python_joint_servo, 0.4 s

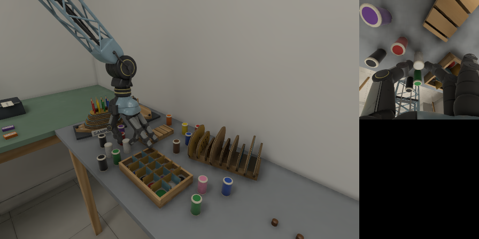R joints -39 55 -29 99 30 44 63, 675 186 61, -13 -9 -99, 38 -92 4, 25, tips 0 -26 176, 30 112 167, 0 22 178, -30 114 166. Torso joints 584. Base. Camera 291 -358 477, 72 53 -45, 60 -80 2
arm.servo_j([-0.673, 0.953, -0.498, 1.725, 0.529, 0.765, 1.092])
arm.gripper.move(0.025)
arm.move_thumb(0.000, -0.026, 0.176)
arm.move_index(0.030, 0.112, 0.167)
arm.move_middle(0.000, 0.022, 0.178)
arm.move_ring(-0.030, 0.114, 0.166)
torso.move(0.584)
base.move(0.000, 0.000, 0.000)

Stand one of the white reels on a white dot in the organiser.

arm.servo_j([-0.681, 0.924, -0.513, 1.734, 0.519, 0.788, 1.107])
arm.gripper.move(0.010)
arm.move_thumb(0.000, -0.018, 0.173)
arm.move_index(0.030, 0.108, 0.170)
arm.move_middle(0.000, 0.010, 0.174)
arm.move_ring(-0.030, 0.103, 0.173)
